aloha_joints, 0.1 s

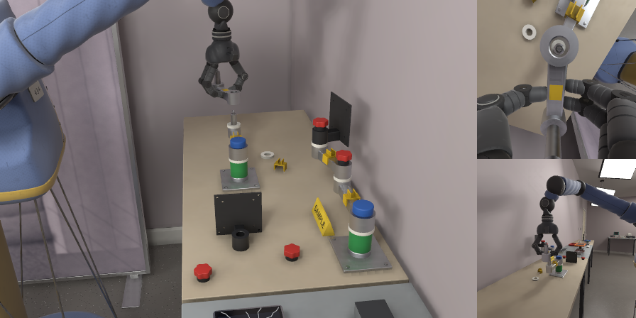R joints 121 3 -111 99 -68 27 -10, 680 163 196, 0 -2 -100, -96 -26 1, 20, tips 0 -23 158, 15 20 160, -15 20 160. Torso joints 650. Base. Camera 447 -1354 712, 16 88 -44, 98 -19 -3
[2.103, 0.057, -1.932, 1.730, -1.189, 0.475, -0.176, 0.13, 0.000, -0.023, 0.158, 0.015, 0.020, 0.160, -0.015, 0.020, 0.160, 0.650, 0.000, 0.000, 0.000]

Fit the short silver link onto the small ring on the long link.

[2.089, 0.059, -1.933, 1.737, -1.182, 0.459, -0.168, 0.03, 0.000, -0.013, 0.153, 0.015, 0.010, 0.155, -0.015, 0.010, 0.155, 0.651, 0.000, 0.000, 0.000]
